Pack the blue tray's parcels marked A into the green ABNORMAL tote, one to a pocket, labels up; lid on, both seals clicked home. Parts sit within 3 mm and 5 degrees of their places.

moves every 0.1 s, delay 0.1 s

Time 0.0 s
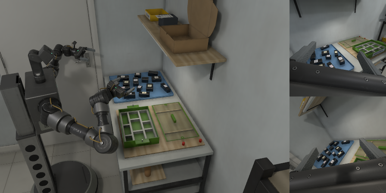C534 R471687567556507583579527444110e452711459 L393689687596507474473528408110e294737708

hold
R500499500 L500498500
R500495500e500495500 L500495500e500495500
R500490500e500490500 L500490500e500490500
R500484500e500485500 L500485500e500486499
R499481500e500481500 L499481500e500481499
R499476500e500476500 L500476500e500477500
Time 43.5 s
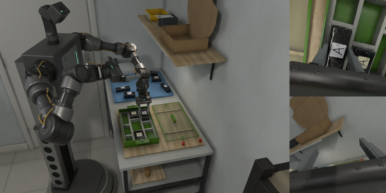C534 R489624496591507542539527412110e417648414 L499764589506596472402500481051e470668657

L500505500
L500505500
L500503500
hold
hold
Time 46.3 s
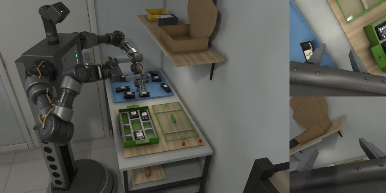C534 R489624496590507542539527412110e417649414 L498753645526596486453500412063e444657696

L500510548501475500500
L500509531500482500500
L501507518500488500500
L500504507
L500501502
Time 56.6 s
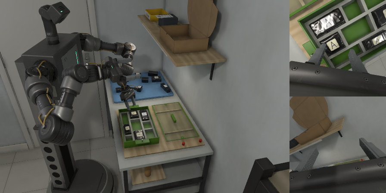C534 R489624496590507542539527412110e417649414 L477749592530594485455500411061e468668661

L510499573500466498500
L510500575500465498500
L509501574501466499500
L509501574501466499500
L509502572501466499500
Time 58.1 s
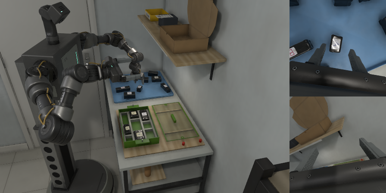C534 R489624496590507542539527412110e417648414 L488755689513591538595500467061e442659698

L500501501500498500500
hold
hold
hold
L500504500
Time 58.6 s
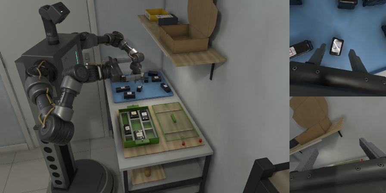C534 R489624496590507542539527412110e417648414 L488756690511591539596500473061e443659697

L500509501
L500517503
L500521503500501500500
L500522503
L500518503
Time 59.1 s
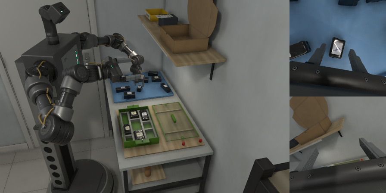C534 R489624496590507542539527412110e417648414 L488763691511591539596500472061e443662696

L500512502
L500507501
hold
hold
hold
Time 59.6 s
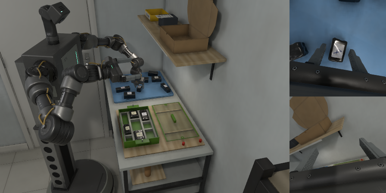C534 R489624496591507542539527412110e417648414 L488768692511591539596500472061e443665695

L500500500500500500471
hold
hold
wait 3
L500500500500500500492
Le501497500
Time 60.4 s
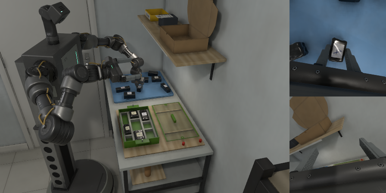C534 R489624496590507542539527412110e417648414 L488768692511591539596500472039e443665695

hold
hold
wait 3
L500495500
L500490500
L501482498500502500500
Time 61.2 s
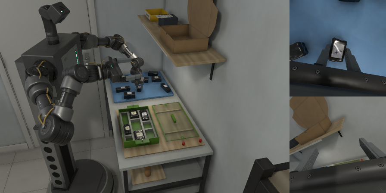C534 R489624496590507542539527412110e417648414 L488768692511591539596500471039e443665695

L501476495500505500500
L502471487500511500500
L504472476500517500500
L506477461500524500500
L507483448500529500500
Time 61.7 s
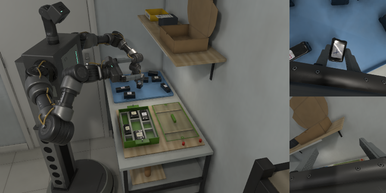C534 R489624496591507542539527412110e417648414 L489756687517591537591500458039e442659698

L508487437500532500500e516498487
L507490432500531500500e522500481
L505492430500530500500e524503478
L503493427500530500500e526506473
L502494427500529500500e527506470
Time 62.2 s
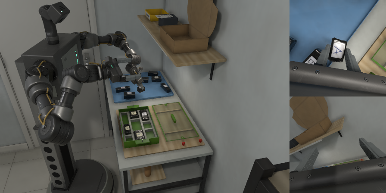C534 R489624496591507542539527412110e417648414 L493749652535591522553500415039e453659688

L501495427500528500500e527507467
L499496429499527500500e524507464
L497497427499528500500e523507462
L496497428500528500500
L494498428500528500500
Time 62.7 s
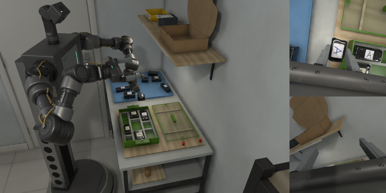C534 R489624496591507542539527412110e417648414 L493747616541591503506500400039e466662669

L492498428500528501500
L491499429499527501500
L490499428499528500500e514505456
L488500428499528500500
L486499430500529500500
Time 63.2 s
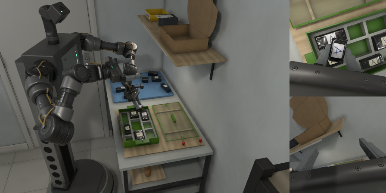C534 R489624496591507542539527412110e417648414 L489746583538591485463500407039e472665652

L484500430500529500500
L482501431499530500500
L482503433499531500500
L482505437499532500500
L482507444500531500500e499501460
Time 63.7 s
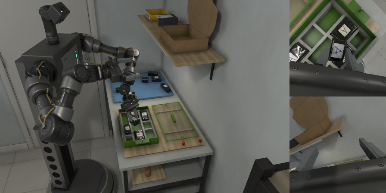C534 R489624496591507542539527412110e417648414 L481747547525591468421500438039e476668628

L485511457500528500500e498501468
L489515469499523500500e496505476
L493519483499515500500e495509487
L497519493499508500500
L499516499500503500500
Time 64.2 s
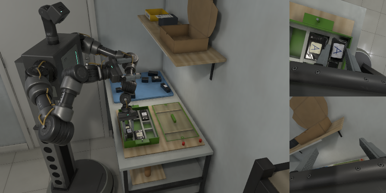C534 R489624496591507542539527412110e417648414 L474754526509591460402500479039e474671612

L500511501500501500500
L500505500
hold
hold
hold
